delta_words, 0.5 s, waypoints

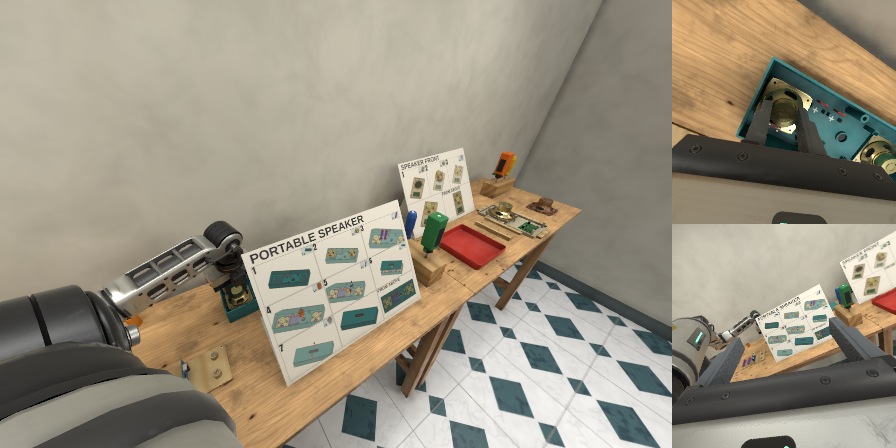R 327 155 -41, -51 7 86, 84 25 48, 110. L -279 505 414, -16 98 14, 66 0 75, 31. Base. Head 34 34. Camera 559, 0 56 83, 100 0 0

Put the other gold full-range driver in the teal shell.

R right 0 L right 3 down 8 near 2 tipright 1 close 31 B500500500 E501500
